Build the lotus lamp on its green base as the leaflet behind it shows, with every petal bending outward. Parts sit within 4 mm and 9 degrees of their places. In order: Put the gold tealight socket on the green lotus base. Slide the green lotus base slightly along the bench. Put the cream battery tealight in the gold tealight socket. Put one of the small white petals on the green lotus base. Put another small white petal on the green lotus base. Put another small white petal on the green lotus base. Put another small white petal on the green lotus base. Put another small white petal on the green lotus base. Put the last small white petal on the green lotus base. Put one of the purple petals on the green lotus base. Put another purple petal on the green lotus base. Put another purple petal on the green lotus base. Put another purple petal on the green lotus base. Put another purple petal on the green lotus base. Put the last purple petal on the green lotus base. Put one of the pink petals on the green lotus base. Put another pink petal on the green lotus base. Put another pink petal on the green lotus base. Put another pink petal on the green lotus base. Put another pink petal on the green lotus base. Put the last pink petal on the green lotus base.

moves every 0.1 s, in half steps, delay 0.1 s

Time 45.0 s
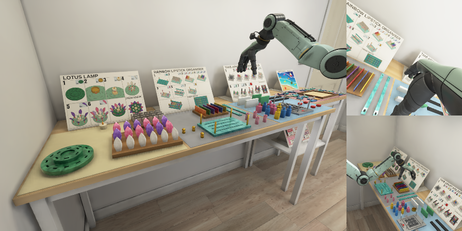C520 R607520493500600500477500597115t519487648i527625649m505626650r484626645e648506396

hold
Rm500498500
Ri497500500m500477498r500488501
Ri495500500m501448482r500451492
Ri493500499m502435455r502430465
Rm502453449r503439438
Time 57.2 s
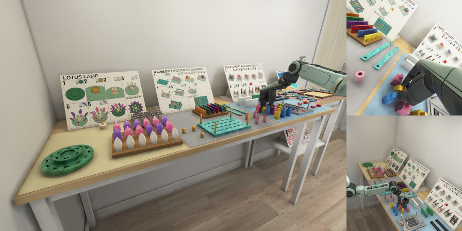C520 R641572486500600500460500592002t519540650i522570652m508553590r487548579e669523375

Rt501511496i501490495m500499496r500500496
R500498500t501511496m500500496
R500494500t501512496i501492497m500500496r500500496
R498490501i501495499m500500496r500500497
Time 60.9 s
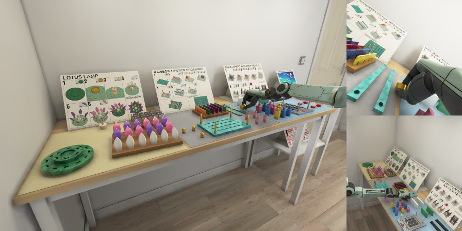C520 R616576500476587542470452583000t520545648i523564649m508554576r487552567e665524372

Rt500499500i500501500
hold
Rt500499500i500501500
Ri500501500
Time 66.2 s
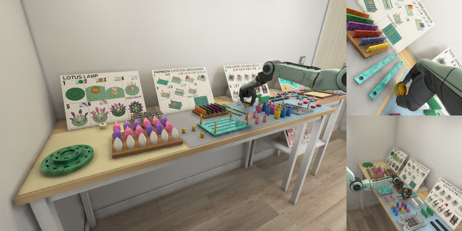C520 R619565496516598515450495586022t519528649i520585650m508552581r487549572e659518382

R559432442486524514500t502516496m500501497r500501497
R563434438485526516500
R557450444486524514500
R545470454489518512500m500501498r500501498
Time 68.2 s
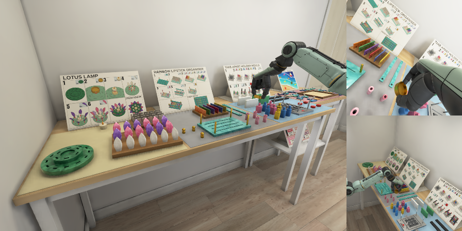C520 R614551469500600500461500592022t520528648i520585650m508554575r487551567e658525368

R499498498 B500500553
B500500557
B500500559
B500500562
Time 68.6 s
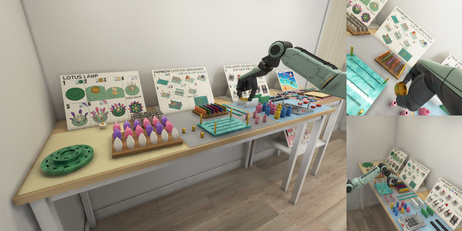C520 R589550456500600500446500584022t520528648i520585650m508554575r487551567e649525363

B500500565
B500500566
B500500567
B500500567
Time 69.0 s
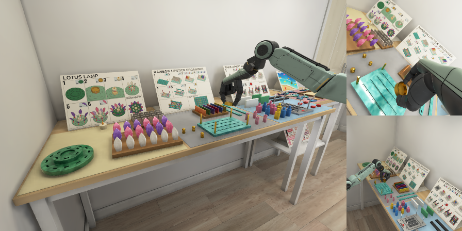C520 R562551434500600500430500572022t520528648i520585650m508554575r487551567e639525355

B500500567
R500500500 B500500565
B500500563
B500500561
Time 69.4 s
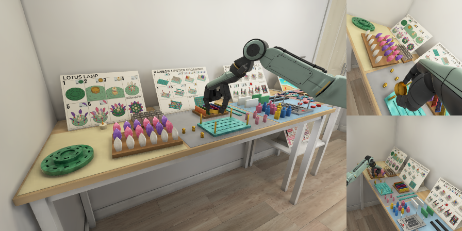C520 R540551407500600500417500556022t520528648i520585650m508554575r487551567e632525346

B500500559
B500500555
B500500550
B500500546
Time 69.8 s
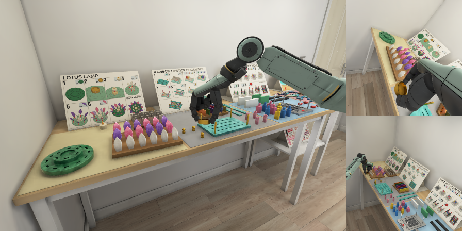C520 R526551381500600500408500540022t520528648i520585650m508554575r487551567e627525337

B500500541
B500500535
B500500530
R501500503 B500500524
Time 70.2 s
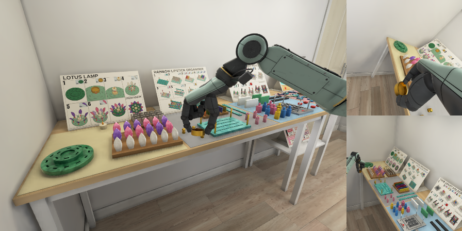C520 R519551361500600500404500529022t520528648i520585650m508554575r487551567e625525331

B500500517
R501500503 B500500511
hold
B504500501
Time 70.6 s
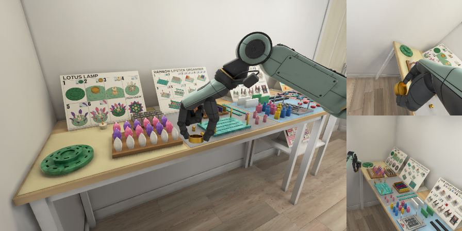C520 R517551354500600500403500524022t520528648i520585650m508554575r487551567e624525329

B510500499
B518500499
B526500500
B533500500
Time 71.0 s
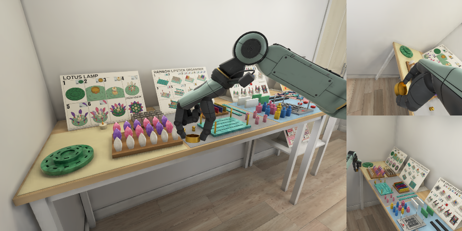C520 R511550355500600500403500524022t520528648i520585650m508554575r487551567e617525331

B539500500
B545500500
B550500500
B554500500
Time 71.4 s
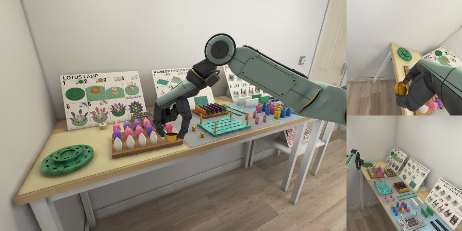C520 R493550360500600500403500524022t520528648i520585650m508554575r487551567e598525336

B558500500
B560500500
B561500500
B561500500
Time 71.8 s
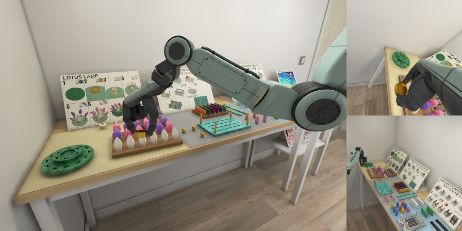C520 R468551366500600500403500524022t520528648i520585650m508554575r487551567e572525342

B561500500
B558500500
B556500500
B552500500
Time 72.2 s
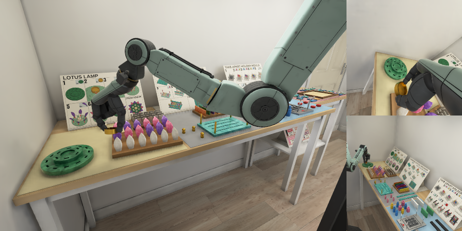C520 R441551373500600500403500524022t520528648i520585650m508554575r487551567e546525348

B547500500
B542500500
B536500500
B529500500
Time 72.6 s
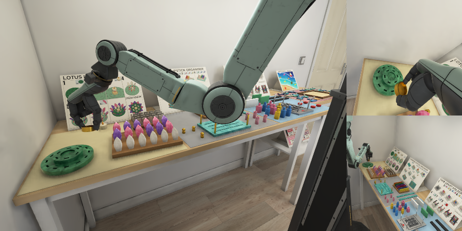C520 R422551377500600500403500524022t520528648i520585650m508554575r487551567e528525353

B522500500
B514500500
hold
hold
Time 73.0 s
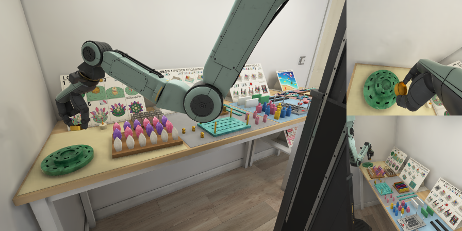C520 R413551380500600500403500524022t520528648i520585650m508554575r487551567e521525355

hold
hold
hold
hold
